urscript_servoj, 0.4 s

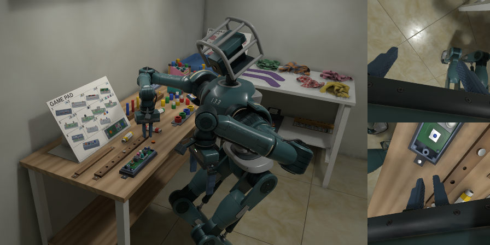R joints 90 48 -86 126 -87 93 -11, 353 -159 82, -1 -1 -100, 100 -2 -1, 17. L joints 149 80 -122 105 -74 113 -155, 352 433 236, 0 0 -100, 0 -100 0, 110. Torso joints 256. Base. Camera 735 1174 838, -35 -82 -44, -93 37 5
servoj([1.5756, 0.8408, -1.5042, 2.2004, -1.5230, 1.6317, -0.1906]) # right
rq_move(215) # right
servoj([2.5993, 1.4000, -2.1370, 1.8308, -1.2934, 1.9645, -2.7026]) # left
rq_move(0) # left
set_torso([0.256])
set_base([0.000, 0.000, 0.0000])

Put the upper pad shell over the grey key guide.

servoj([1.5752, 0.8414, -1.5043, 2.1996, -1.5234, 1.6312, -0.1918]) # right
servoj([2.5987, 1.3988, -2.1373, 1.8303, -1.2932, 1.9636, -2.7024]) # left
set_base([-0.046, -0.065, 0.0000])
